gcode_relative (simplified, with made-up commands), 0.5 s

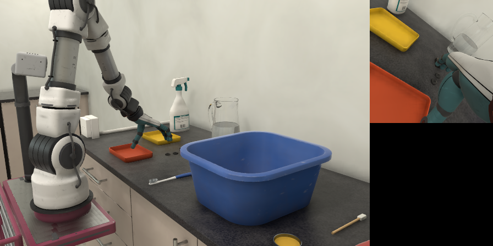R 667 84 50, 4 -1 -100, 100 -1 4, 96, tips 15 -29 113, 21 122 114, 4 123 115, -12 123 111. Camera 46 -1088 445, 54 81 -23, 83 -56 -2

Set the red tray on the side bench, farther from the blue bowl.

G91 G1 X-54.1 Y61.4 Z-2.2 A-0.1 B0.7 C0.0 S96.0
